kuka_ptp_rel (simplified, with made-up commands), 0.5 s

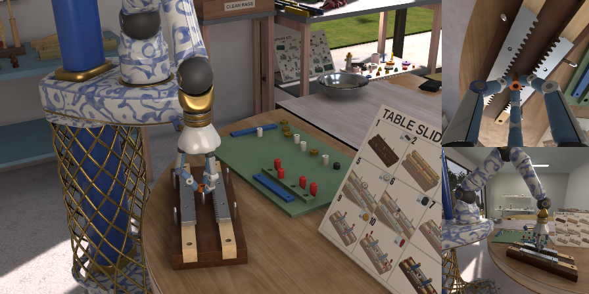R joints 42 43 0 105 -1 33 -73, 402 -306 846, -1 0 -100, 85 53 0, 16, tips 0 -15 146, 14 7 146, -15 8 147. Torso joints 569. Base. Camera 937 -1207 1426, -43 80 -42, 89 45 -4

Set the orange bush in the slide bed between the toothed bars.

PTP_REL {A1 0.01, A2 1.30, A3 0.02, A4 -0.15, A5 -0.05, A6 -1.17, A7 0.05}
GRIP(0.8)
